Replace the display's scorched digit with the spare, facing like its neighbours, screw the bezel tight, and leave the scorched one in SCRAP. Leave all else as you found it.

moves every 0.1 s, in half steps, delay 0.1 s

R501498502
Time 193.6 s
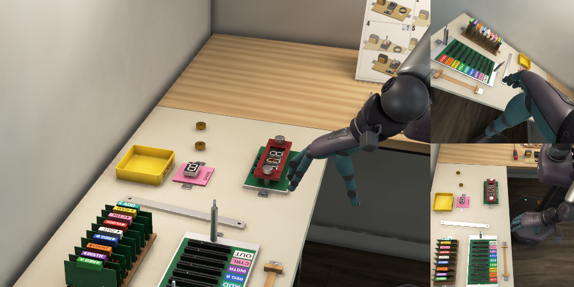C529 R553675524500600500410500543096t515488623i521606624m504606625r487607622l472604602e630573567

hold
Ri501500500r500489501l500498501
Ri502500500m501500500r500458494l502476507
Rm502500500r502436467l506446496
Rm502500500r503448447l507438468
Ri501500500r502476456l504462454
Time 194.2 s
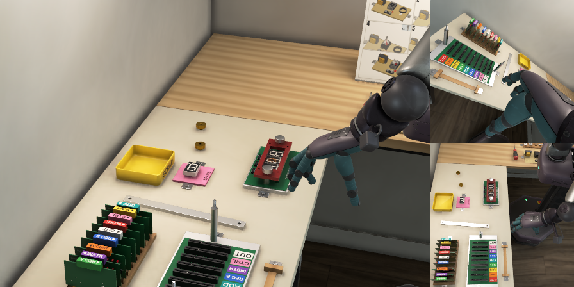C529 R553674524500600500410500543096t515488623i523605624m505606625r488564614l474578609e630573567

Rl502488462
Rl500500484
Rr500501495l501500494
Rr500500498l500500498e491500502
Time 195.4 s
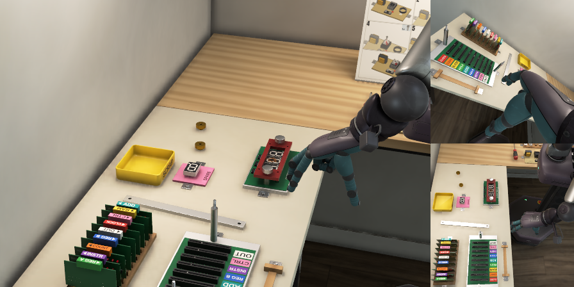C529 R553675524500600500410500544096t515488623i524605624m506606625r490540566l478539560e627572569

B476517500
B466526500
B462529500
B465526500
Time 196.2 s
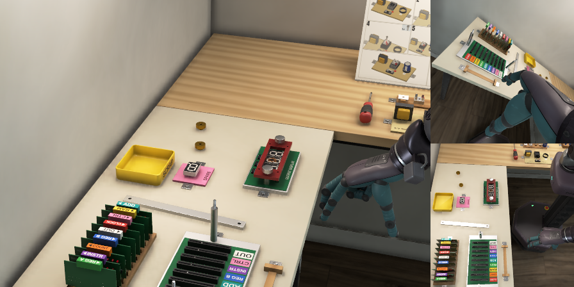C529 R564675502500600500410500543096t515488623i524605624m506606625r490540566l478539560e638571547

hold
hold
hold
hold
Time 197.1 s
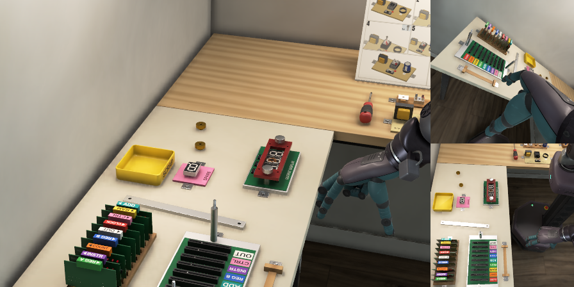C529 R563675503500600500410500544096t515488623i524605624m506606625r490540566l478539560e638572548

R422526619499538498500
R403534663499552498500e430510516
R400540699499562498500e417510525
R408544728500570500500e410512533
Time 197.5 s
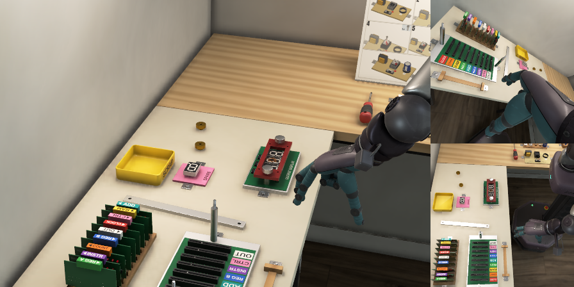C529 R552679519501600500420501560096t515488623i524605624m506606625r490540566l478539560e631573549

R424542741500572500500e413514536
R447540741501572502500e417514540
R470536724501566502500e425514541
R488528694501558502500e437512539
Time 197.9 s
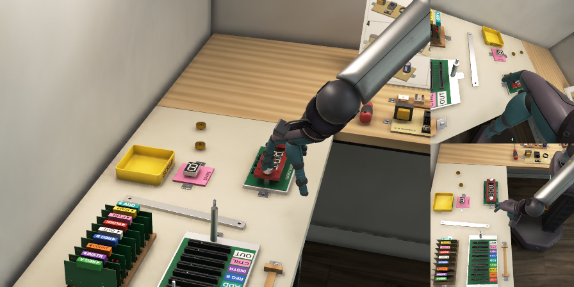C529 R538686559501600499451501587096t515488623i524605624m506606625r490540566l478539560e616574555

R501522652501544502500e451510532
R506512601501530502500e468508524
R506506555
hold
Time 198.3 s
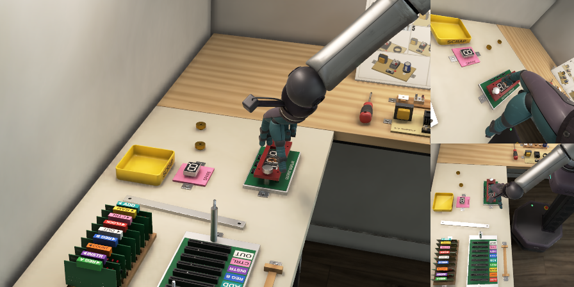C529 R536691587500600499478501598096t515488623i524605624m506606625r490540566l478539560e607576561

hold
hold
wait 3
R504496502
hold
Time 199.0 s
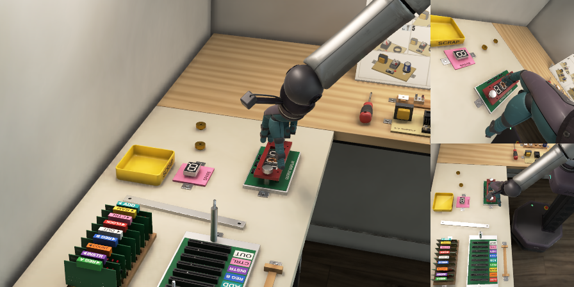C529 R536691590500600500481500598096t515488623i524605624m506606625r490540566l478539560e606576562

hold
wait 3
R503498500
Re504506502
Re507510505
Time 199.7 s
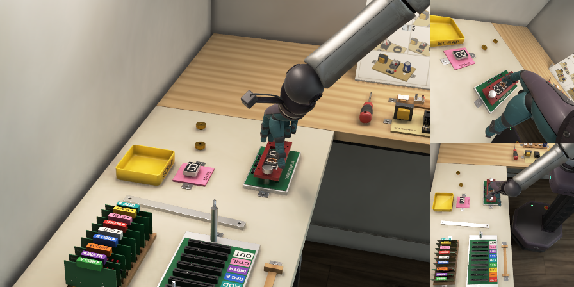C529 R536691590500600500481500598096t515488623i524605624m506606625r490540566l478539560e607576562

Re511512507
Re512514508
R503496500e515516511
Re517520512
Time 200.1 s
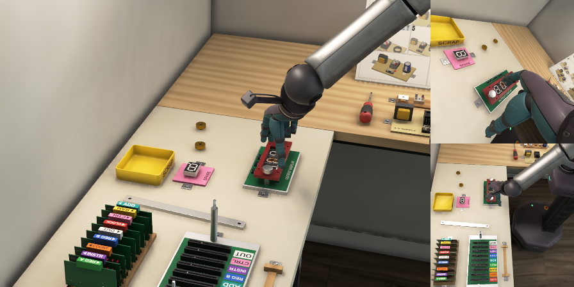C529 R536691590500600500481500598096t515488623i524605624m506606625r490540566l478539560e608577563

Re519522513
Re520526515
Re521528516
Re522530518
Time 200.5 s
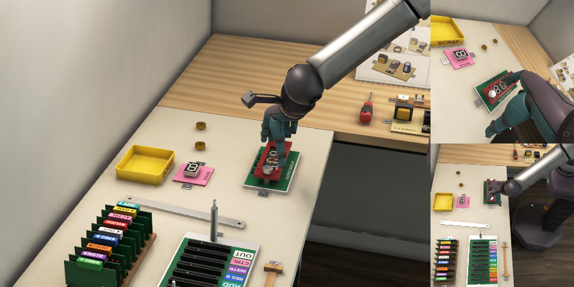C529 R536691590500600500481500598096t515488623i524605624m506606625r490540566l478539560e611581565

Re521532516
Re521532516
Re521534516
Re521536516
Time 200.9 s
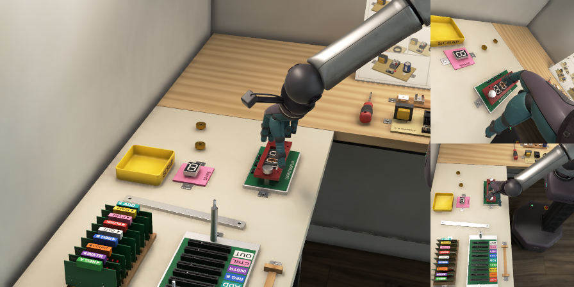C529 R536691590500600500481500598096t515488623i524605624m506606625r490540566l478539560e616586568

Re521538516
Re520538518
Re518538516
Re517538514
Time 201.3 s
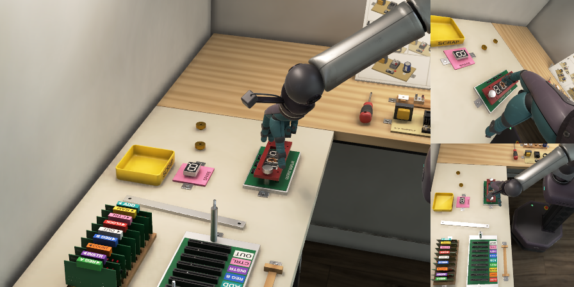C529 R536691590500600500481500598096t515488623i524605624m506606625r490540566l478539560e619592571

Re517538514
Re516540513
Re516542513
Re514542514
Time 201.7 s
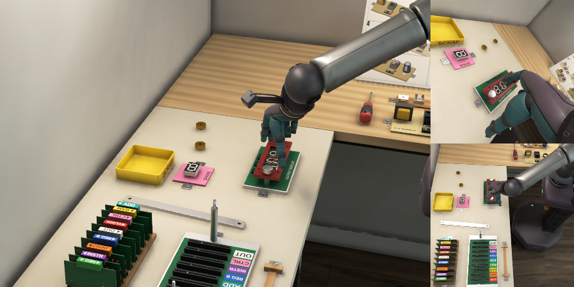C529 R536690590500600500481500598096t515488623i524605624m506606625r490540566l478539560e623598574

R501500502e512538511
Re508530509
Re505524506
R503500500
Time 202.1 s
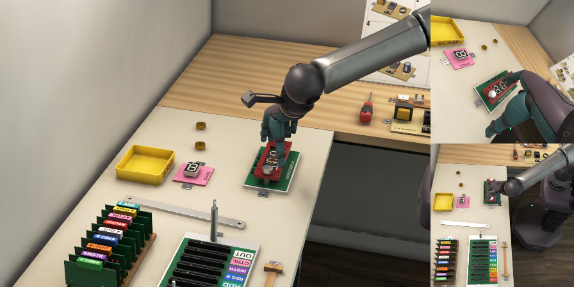C529 R536691590500600500481500598096t515488623i524605624m506606625r490540566l478539560e625604576

Re501514502
hold
hold
hold
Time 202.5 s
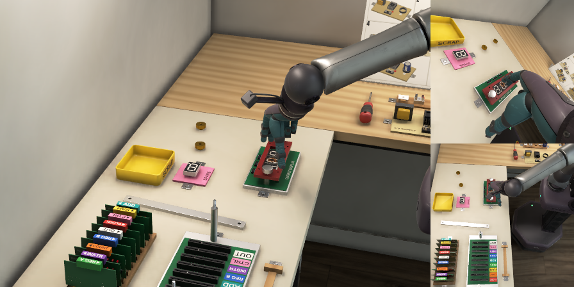C529 R536691590500600500481500598096t515488623i524605624m506606625r490540566l478539560e626606577

hold
R505502512500494500500t500509501i500488501m500491500
R506504523500486500500t500512501i500485501m500488500
R511508548500470500500t500513501i500487500m500488500
R515512568500454500500t500512500i500489500m500488500
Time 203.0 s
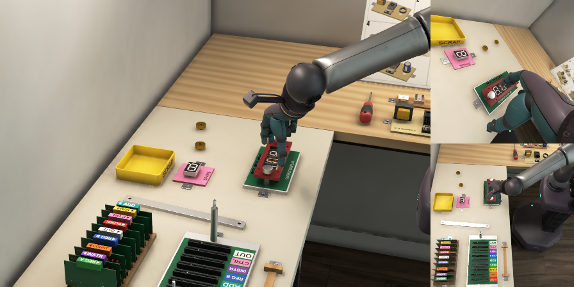C529 R537691592500600500476500597082t515497624i524592626m506597625r490540566l478539560e627606578

R519516593500436500500t500513500i500495500m500488500
R522520606500426500500t500505500i500495500m500489500
R524522615500420500500t500505500i500495500m500495500
R526522613498420501500t500505500i500497500
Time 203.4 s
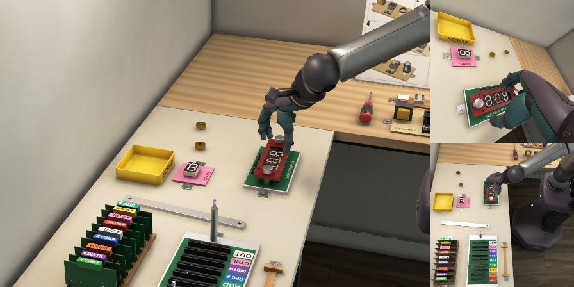C529 R539694607501600500443501582060t515509624i524585625m506583625r490540566l478539560e635602588

R523520600500428503500t501524497i499489499m500491498r500501498l501501498
R519516586500440503500t500507500i500496500m500496500r500501500l501500500
R515512575501448502500t500496500i500501500m500501500
R513516569501454502500r500500501l500500501
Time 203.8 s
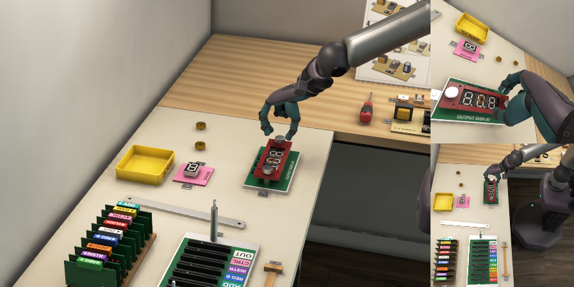C529 R543698624501600499415501552039t515523624i523577625m506577625r490540565l479539559e642599598

R514524564501456502500m500503500
R511530551501466502500
R507534533501478502500
R504528517
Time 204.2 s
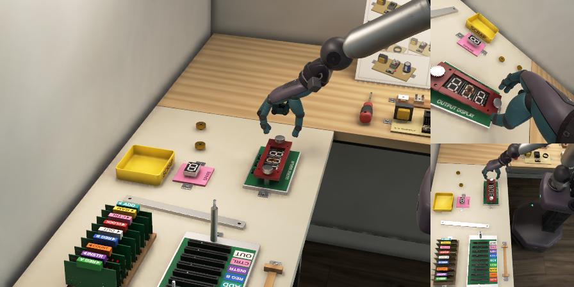C529 R545702634501600500405501531054t515513624i523581625m506581625r490540566l479539560e640599602

R502518506
hold
hold
hold
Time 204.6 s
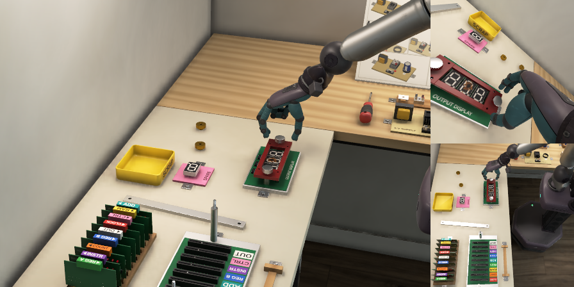C529 R545705635500600500404500528054t515512624i523581625m506581625r490540566l479539560e637600604

R510502497500498500500t500506500i500494500m500494500
R516506494i500490500m500489500
R522508492t500506500i500495500m500494500
R521510491t500504500i500495500m500495500
R516506479t500504500
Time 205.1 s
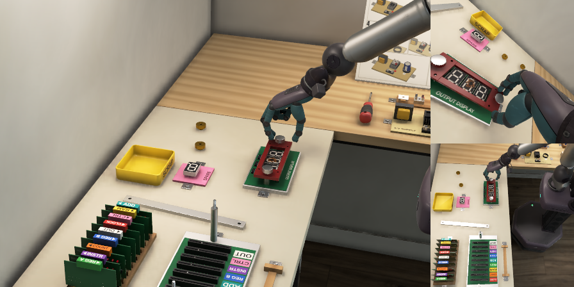C529 R546706634500600500404500528040t515518624i523573625m506573625r490540566l479539560e638600604

R510504465i500499500m501500500
R513504459t500501500i500498500m500498500
R517504460t500505499i500496499m501492498r500500499l500500499
R521504475t501511498i499494499m500486497r500500497l501500497
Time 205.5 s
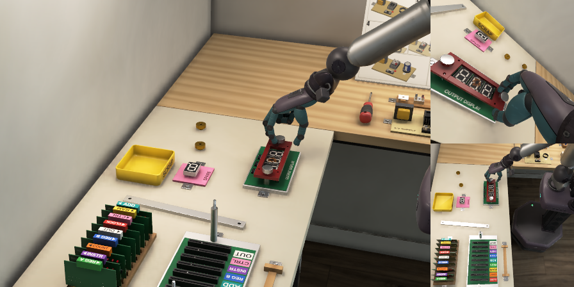C529 R548707630500600500404500528041t515521624i524573626m506581626r490540566l479539560e640599603

R524504491t501514497i499493498m499483496
R523502512t501512497i499494499m499485497r500500497l501501497
R519500529t499492502i501503501m499499501r500500502l500500502
R516500544r500500502l500500502
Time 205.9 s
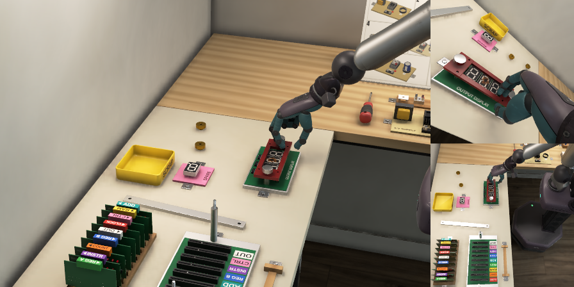C529 R551707627500600500404500527018t516534622i523566624m507569624r490540563l479539557e643599602

R512500555m499506502l500499502
R504502564m498508502r500500501l500500501
R495506556t500499500m499513505l500500501
R487506544m498513504
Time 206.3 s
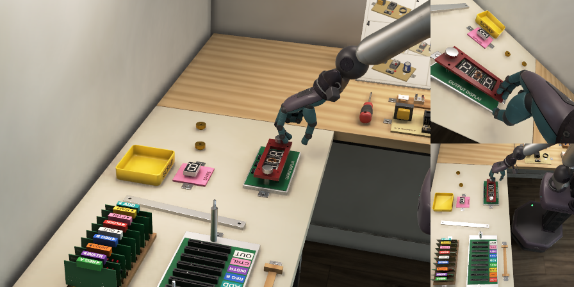C529 R553706633500600500404500526026t515523625i524564624m507564623r490540565l479539559e644599604

R483504530i500513503m499503501
R482502510i501516503m500498499
R481502492i501517503m501496499
R481500474i502514502
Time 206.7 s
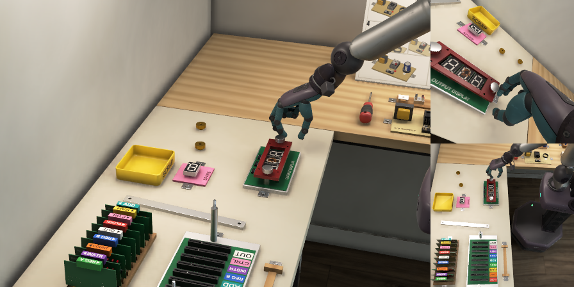C529 R551707639500600500404500528032t515523624i522566624m505574626r490540566l479539559e640599605

R485500460
R495498453
R502498452i501498500
R507500452i500493499
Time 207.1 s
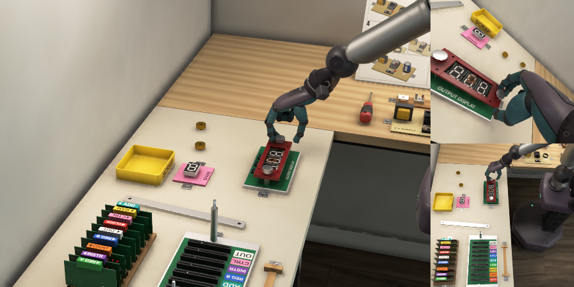C529 R548707634500600500404500528039t515523624i524580626m505573626r490540566l479539559e639600604

R514502457i499492499m501492498
R520504473i499493499m501486497
R523502494m500485497
R521500513m500488497
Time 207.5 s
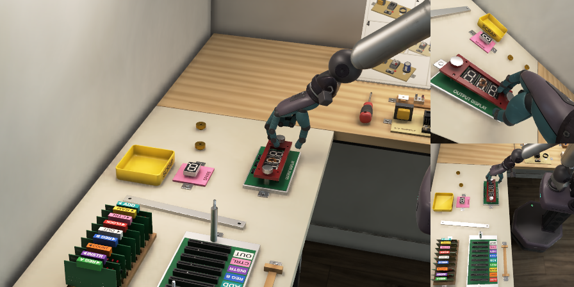C529 R549707627500600500404500527037t515523624i524572625m507577626r490540566l479539559e642599602

R519500529
R516500541m499497499
R512500555m498500500
R504502559m498506502
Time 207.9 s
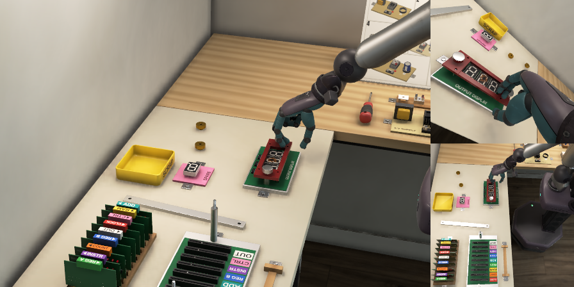C529 R552707628500600500404500526028t515523624i524571625m508561622r490540566l479539559e644599603

R496504552m499509503
R488504546i500508502m499510504
R483504532i500514503m500505502
R480502511i501517503
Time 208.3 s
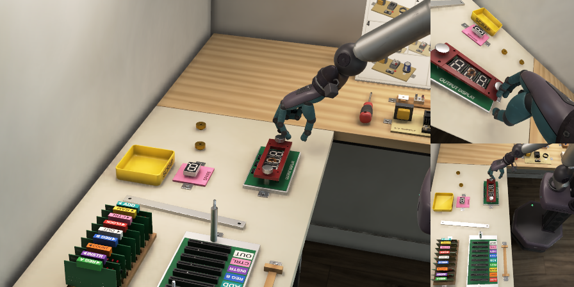C529 R553706637500600500404500527026t515523624i523559623m506569624r490540566l479539559e642599604

R480502491i501517503
R483500473i501511501
R488498460
R494498455i501500500
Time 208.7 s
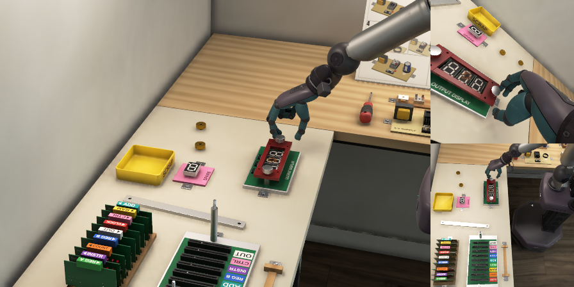C529 R549707637500600500404500528037t515523624i523578626m506571625r490540566l479539559e639600605

R502498455i501497500
R507500452i500494500m501498499
R514502457i500493499m501492498
R521504472m501487497
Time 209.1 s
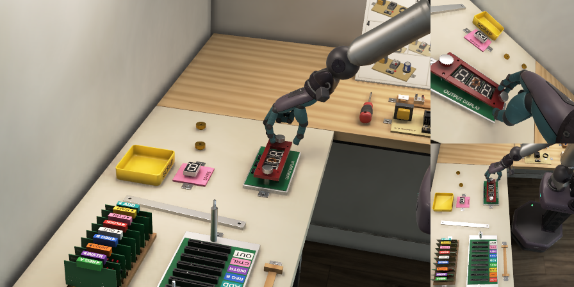C529 R548706630500600500404500528041t515523624i524577626m505581627r490540566l479539559e640599602

R523502494i500496500m500485497
R523500515m500488497
R519500529m500495499
R516500541
